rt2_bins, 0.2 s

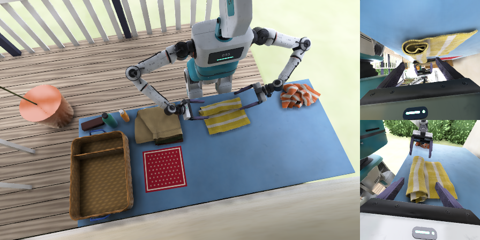R 328 -148 72, 0 89 -45, 100 -1 -3, 107. L 317 94 72, 0 -90 -44, 100 1 -3, 108. Base. Camera 850 -400 1296, -37 6 -93, 22 98 -3

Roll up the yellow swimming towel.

0 127 129 117 123 124 131 42 126 128 118 133 122 125 40 128 128 128
